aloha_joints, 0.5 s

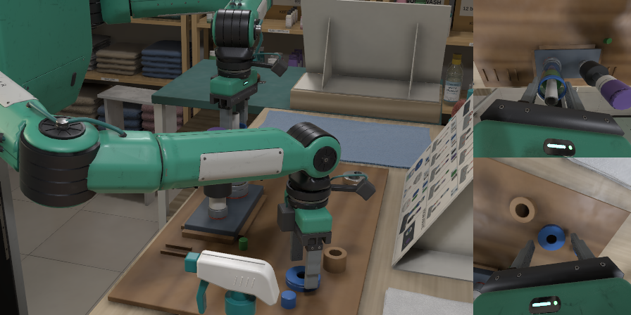R joints 77 30 -85 72 -100 85 14, 707 -202 44, -1 0 -100, 47 -88 0, 74. L joints 94 26 -94 109 92 -87 -109, 511 46 168, 0 0 -100, -20 -98 0, 49. Torso joints 692. Base. Camera 860 -1105 619, -26 88 -39, 96 29 1
[1.639, 0.461, -1.633, 1.903, 1.612, -1.522, -1.905, 0.45, 1.341, 0.527, -1.487, 1.262, -1.750, 1.481, 0.248, 0.67, 0.692, 0.000, 0.000, 0.000]

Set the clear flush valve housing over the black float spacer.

[1.628, 0.461, -1.640, 1.902, 1.599, -1.514, -1.905, 0.36, 1.328, 0.523, -1.492, 1.251, -1.757, 1.465, 0.243, 0.67, 0.692, 0.000, 0.000, 0.000]
